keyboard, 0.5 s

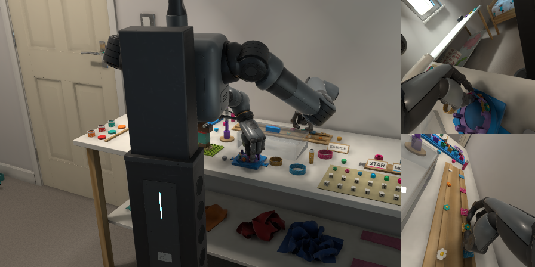R 419 706 1737, -1 100 1, -55 -1 83, 12, tips 17 27 107, 26 66 109, 6 44 73, -13 40 65. L 166 687 1438, 4 100 -5, -47 7 88, 0, tips 17 -36 124, 24 -56 125, 6 -45 64, -14 -43 56. Base. Camera 725, -1 38 93, 100 3 0

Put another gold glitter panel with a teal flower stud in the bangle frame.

R> d1 r1 w3 q10 x1 middle 0 -1 1
